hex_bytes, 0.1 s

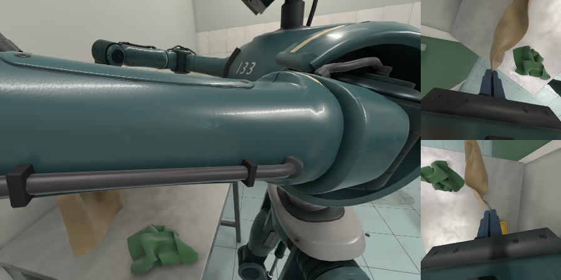R -333 181 533, -33 94 -11, -94 -33 2, 2. L -341 215 352, -30 95 10, 95 29 7, 3. Base. Camera 1330, -4 42 91, 99 10 0

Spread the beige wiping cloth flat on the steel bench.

8247DD7A47D17FE7F5FD17F380275E84A807852FFF800800800
